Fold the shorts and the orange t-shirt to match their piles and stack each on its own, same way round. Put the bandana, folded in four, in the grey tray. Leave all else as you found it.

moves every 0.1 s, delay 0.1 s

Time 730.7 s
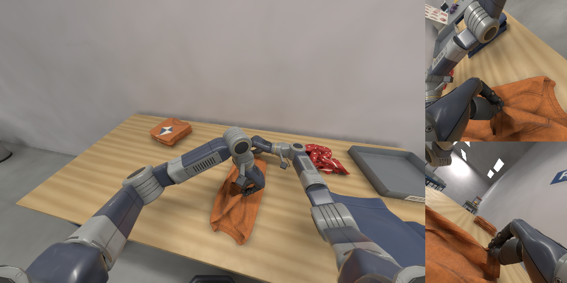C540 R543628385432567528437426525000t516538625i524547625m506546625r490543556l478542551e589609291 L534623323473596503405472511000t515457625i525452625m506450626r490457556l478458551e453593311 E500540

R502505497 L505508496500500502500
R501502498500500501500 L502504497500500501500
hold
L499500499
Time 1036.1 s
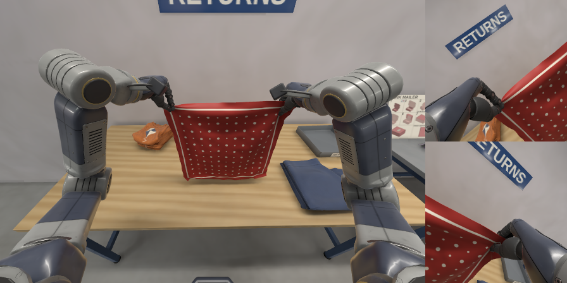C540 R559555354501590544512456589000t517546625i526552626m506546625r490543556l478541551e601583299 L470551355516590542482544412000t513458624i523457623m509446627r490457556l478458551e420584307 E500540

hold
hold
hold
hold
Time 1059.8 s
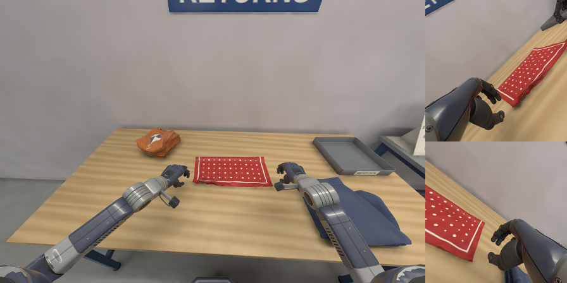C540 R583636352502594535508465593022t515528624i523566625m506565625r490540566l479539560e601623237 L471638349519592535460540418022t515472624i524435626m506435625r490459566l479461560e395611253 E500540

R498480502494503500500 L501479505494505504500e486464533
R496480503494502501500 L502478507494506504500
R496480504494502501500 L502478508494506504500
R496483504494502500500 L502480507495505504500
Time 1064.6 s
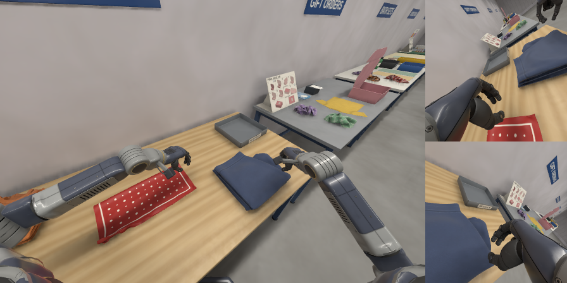C540 R581620354504598521515479597022t515528624i523566625m506565625r490540566l479539560e611610258 L472619353513597520446524419022t515472624i524435626m506435625r490459566l479461560e387582276 E500540

Re506507510 Le499507504
Re506508511 Le499508504
Re506508511 Le499508504
Re505507511 Le500508504
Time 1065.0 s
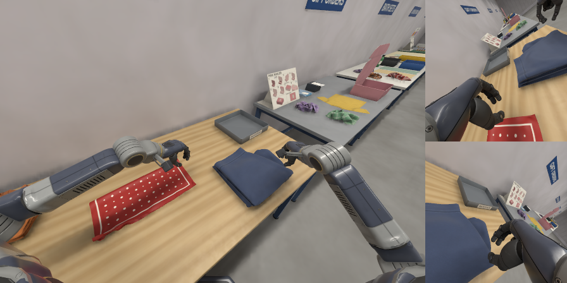C540 R581611354504598521515479597022t515528624i523566625m506565625r490540566l479539560e614606262 L472611353513597520446524419022t515472624i524435626m506435625r490459566l479461560e386577278 E500540

Re505506510 Le500507504
Re504506509 L500500499e500507503
R500500499e503505508 L500500499e500506503
Re502504506 Le500505502
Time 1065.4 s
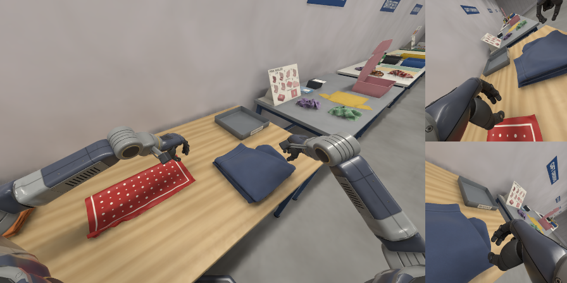C540 R581603354504598521515479597022t515528624i523566625m506565625r490540566l479539560e616601266 L472603353513597520446524419022t515472624i524435626m506435625r490459566l479461560e386573279 E500540

hold
R500500499e501501502 Le501502501
hold
hold
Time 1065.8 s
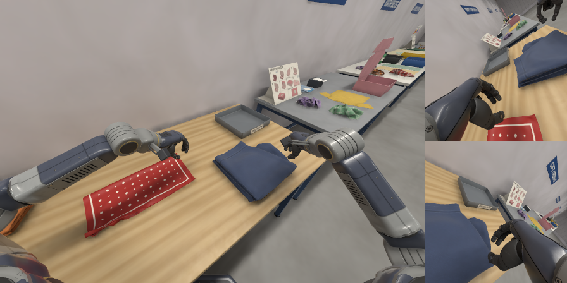C540 R581601354504598521515479597022t515528624i523566625m506565625r490540566l479539560e617599267 L472601353513597520446524419022t515472624i524435626m506435625r490459566l479461560e386571279 E500540

hold
hold
R492499498500501500500t500494500i500505500m500506500 L498500499t500505500i500494500m500494500
R484497497t500490500i500510500m500510500 L495499499500501500500t500510500i500489500m500490500
R475496497499502500500m500509500 L493499500499502500500m500491500
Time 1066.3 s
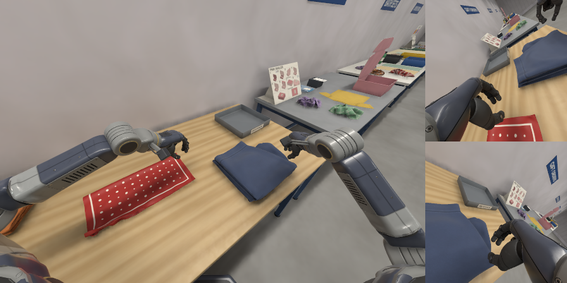C540 R580601354504598521515479597025t515527624i523567625m506567625r490540566l479539560e617599268 L472601353513597520446524419025t515473624i524434626m506433625r490459566l479461560e386571279 E500540

R469496496498503501500 L491498500499503501500
R466496496498503501500 L490498500499503501500
R466496496499503500500e488489529 L491498500499503501500
R466497496499503500500e487488529 L492499500499503501500
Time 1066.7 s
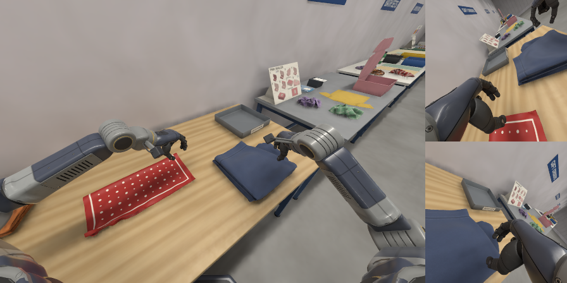C540 R567599353503598518519481596042t515519624i523576625m506576625r490540566l479539560e613597278 L468600353513598518442522421042t515482624i524424626m506425625r490459566l479461560e385571277 E500540

R467498496498503501500 L491499501499503501500
R467498497498503501500 L491499501498503500500
R467498497499504500500 L492499501498503500500
R466499497499503500500 L492499502499503501500
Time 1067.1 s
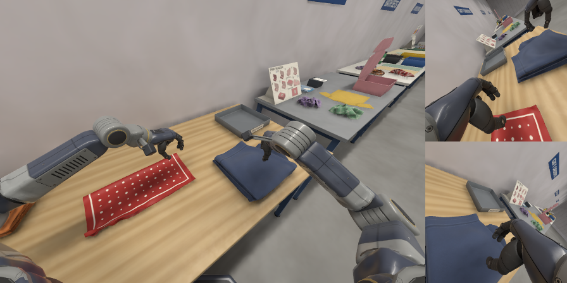C540 R553598352504599516524483596042t515518624i523576625m506576625r490540566l479539560e606593290 L465600354513598515439520424043t515482624i524424626m506424625r490459566l479461560e384572276 E500540

R466499497498503500500e475491526 L493499502499503501500
R467499497498503501500e476486524 L494499502499503501500
R467499498499503501500e479479522 L494499502499503501500
R467499498499503500500e480473522 L494499503499503500500
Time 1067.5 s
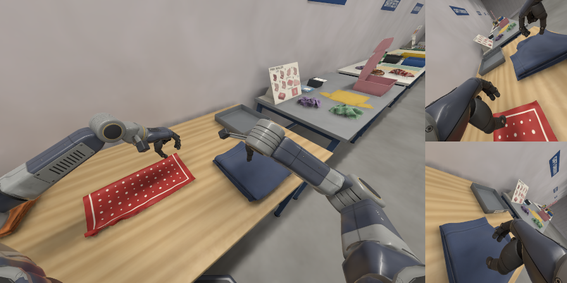C540 R538598351504599514529486595042t515518624i523576625m506576625r490540566l479539560e595588302 L461600355513598512435518426043t515482624i524424626m506424625r490459566l479461560e385572276 E500540

R468499498498503500500e480471520 L494499504499503500500
R467500498498504501500e475469519 L494500503499503501500
R466501499499506502500e473470517 L494500503499504501500e502498504
R465502499499506502500e468472515 L495500504499505501500
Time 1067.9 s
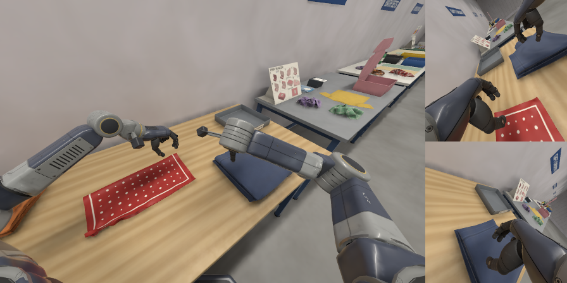C540 R524598350505599511534488593042t515518624i523576625m506576625r490540566l479539560e586575311 L459600357512599510431516429043t515482624i524424626m506424625r490459566l479461560e385573276 E500540

R464502500499506501500e465473513 L495499504498506501500
R463504500499506501500e464475511 L495500505498506500500
R463505500499506502500e463478507 L495500505499505500500
R465506500499507502500e463478504 L495500505499505501500
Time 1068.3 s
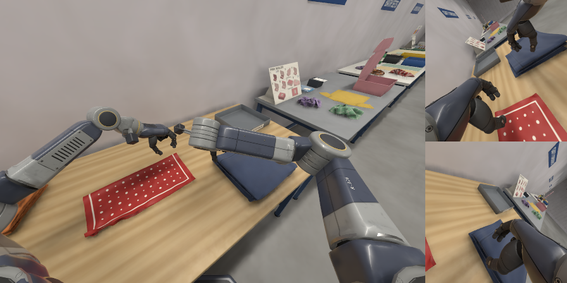C540 R507600350504600509543490590042t515518624i523576625m506576625r490540566l479539560e571563316 L456600359512599506426514435043t515482624i524424626m506424625r490459566l479461560e386572279 E500540

R467506500499507502500e463481502 L495500505499505501500
R470507500499506501500e464483500 L495500506499505500500
R472508500499506501500e467485498 L496501507499506500500
R476509500499506502500e471494497 L496502508498507501500
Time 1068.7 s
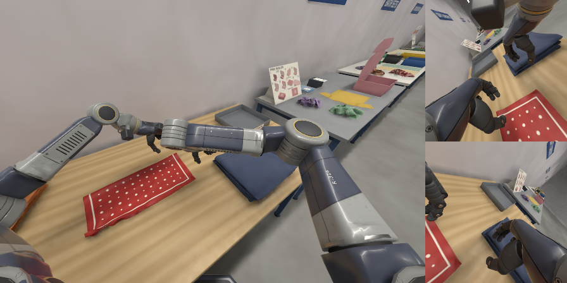C540 R492603351503600507552493585042t515518624i523576625m506576625r490540566l479539560e555555317 L453601362512599504421512440043t515482624i524424626m506424625r490459566l479461560e388573281 E500540

R479508500499505502500e476503497 L496502509498508502500
R483509499499503501500e479506497 L499506511498511502500
R485511499500502501500 L501510513498514502500
R486512499500502502500 L502516515498515502500
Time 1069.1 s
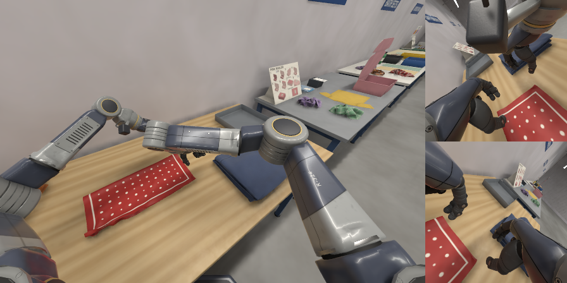C540 R482607351502600505559495581042t515518624i523576625m506576625r490540566l479539560e543554316 L452602366511599499413509451043t515482624i524424626m506424625r490459566l479461560e393572288 E500540

R487514499 L503520517499515503500
R488516499500501501500 L505525519499515503500e532499529
R491516499500502501500 L506525520498514502500e538496531
R494513499 L505521516498512502500
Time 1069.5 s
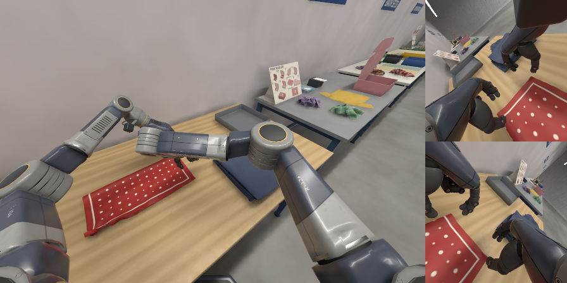C540 R476613351500600504561496579042t515518624i523576625m506576625r490540566l479539560e537558315 L452611374507600494404505472043t515482624i524424626m506424625r490459566l479461560e404573299 E500540

R497510499500501501500 L504516511499508502500
L502507505500504501500
R500500498 L501501501
L500499499501500501500
